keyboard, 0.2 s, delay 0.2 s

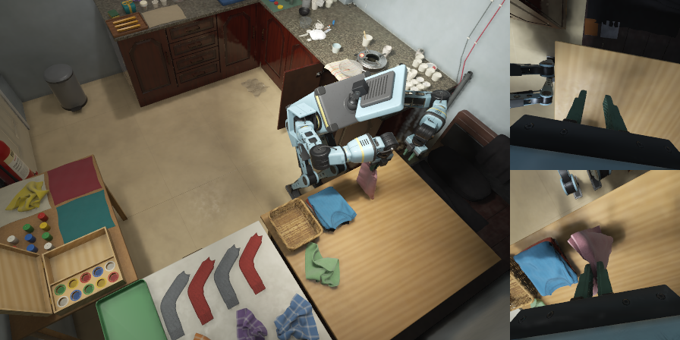R 637 1356 948, 0 100 1, 95 0 30, 9. L 897 1452 1102, 0 100 2, 44 2 -90, 31. Base. Camera 2361, 2 83 56, 100 -3 0

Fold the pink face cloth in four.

R> a1 r2 x5
